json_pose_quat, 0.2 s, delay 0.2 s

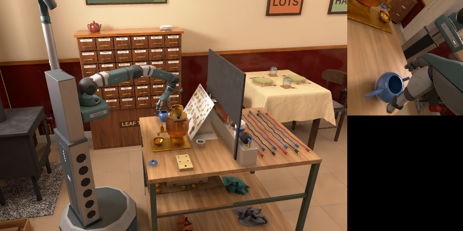R 622 -26 109, -1 10 -99, -99 -11 0, 96, tips 15 -11 123, 21 102 125, 4 105 125. Base. Camera -555 -1582 974, 57 70 -43, 77 -64 -1
{"arm": {"position": [0.622, -0.026, 0.109], "rotation": [0.034, -0.743, 0.667, 0.040], "gripper": 0.096, "thumb": [0.015, -0.011, 0.123], "index": [0.021, 0.102, 0.125], "middle": [0.004, 0.105, 0.125]}, "base": [0.000, 0.000, 0.000]}

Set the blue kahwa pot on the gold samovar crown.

{"arm": {"position": [0.621, -0.026, 0.099], "thumb": [0.015, -0.012, 0.123], "index": [0.021, 0.105, 0.124]}}
